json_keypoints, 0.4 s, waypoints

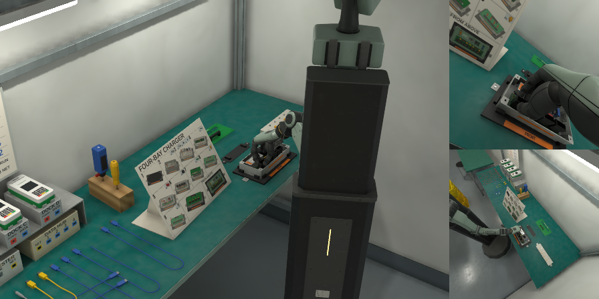R 407 254 62, -1 5 -100, 48 88 4, 11, tips 19 41 148, 30 71 150, 8 72 150, -13 52 67. Base. Camera -1692 157 1428, 84 10 -53, 12 -99 0
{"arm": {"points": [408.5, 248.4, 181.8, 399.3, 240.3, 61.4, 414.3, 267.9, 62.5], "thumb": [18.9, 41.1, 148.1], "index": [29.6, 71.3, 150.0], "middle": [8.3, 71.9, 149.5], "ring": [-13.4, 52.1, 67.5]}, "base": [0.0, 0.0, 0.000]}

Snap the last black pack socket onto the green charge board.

{"arm": {"points": [407.2, 247.0, 167.9, 400.8, 243.9, 47.7, 410.3, 261.5, 48.4], "thumb": [23.8, 76.3, 133.0], "index": [27.6, 52.3, 142.9], "middle": [7.1, 55.4, 141.6], "ring": [-13.4, 52.2, 67.5]}}
